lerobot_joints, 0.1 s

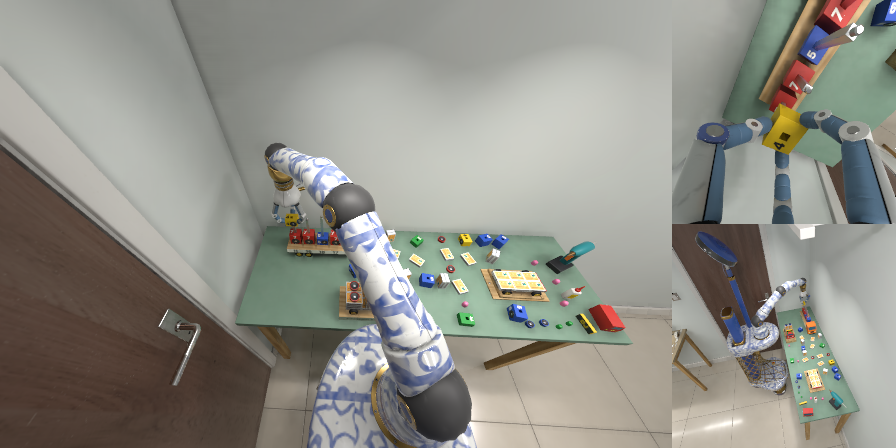R joints -29 55 14 52 -12 74 -141, 565 351 199, 0 0 -100, -100 -1 0, 40, tips 0 -24 144, 27 13 146, -27 13 146. Torso joints 577. Base. Camera 18 156 799, 66 4 -75, 6 -100 0
{"j1.pos": -28.6, "j2.pos": 54.7, "j3.pos": 14.2, "j4.pos": 51.9, "j5.pos": -11.9, "j6.pos": 74.5, "j7.pos": -140.5, "grip.pos": 28, "thumb_x.pos": 0.0, "thumb_y.pos": -23.7, "thumb_z.pos": 143.9, "index_x.pos": 27.2, "index_y.pos": 13.0, "index_z.pos": 145.6, "middle_x.pos": -27.1, "middle_y.pos": 12.7, "middle_z.pos": 145.6, "t1.pos": 576.8, "forward.pos": 0.0, "left.pos": 0.0, "turn_left.pos": 0.0}

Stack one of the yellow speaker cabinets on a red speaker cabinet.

{"j1.pos": -28.5, "j2.pos": 54.7, "j3.pos": 14.2, "j4.pos": 52.7, "j5.pos": -12.0, "j6.pos": 73.5, "j7.pos": -140.3, "grip.pos": 18, "thumb_x.pos": 0.0, "thumb_y.pos": -20.0, "thumb_z.pos": 142.1, "index_x.pos": 9.3, "index_y.pos": 9.8, "index_z.pos": 139.6, "middle_x.pos": -9.3, "middle_y.pos": 9.4, "middle_z.pos": 139.6, "t1.pos": 576.8, "forward.pos": 0.0, "left.pos": 0.1, "turn_left.pos": 0.0}
